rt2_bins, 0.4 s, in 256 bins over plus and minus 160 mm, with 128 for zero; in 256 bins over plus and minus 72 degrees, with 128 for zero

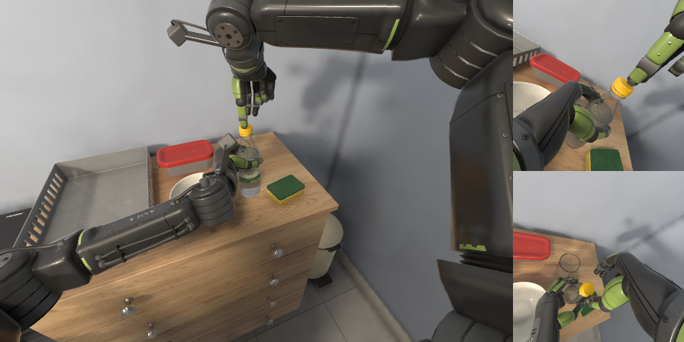R 538 -189 240, 0 0 -100, 82 -58 0, 46, tips 16 16 125, 24 77 125, 7 77 125, -10 41 66, -21 39 59. L 540 -189 127, 38 -86 -34, -91 -41 0, 47, tips 16 -14 124, 24 -75 125, 7 -77 125, -10 -43 56, -22 -42 50. Camera 101 -34 460, 72 -29 -64, -37 -93 0

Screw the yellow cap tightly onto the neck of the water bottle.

0 126 126 139 129 126 131 71 127 118 128 128 139 128 128 138 128 128 128 128 128 128 128 129 128 130 128 128 128 165 130 146 132 130 118 130 129 120 129 128 128 128 128 128 128
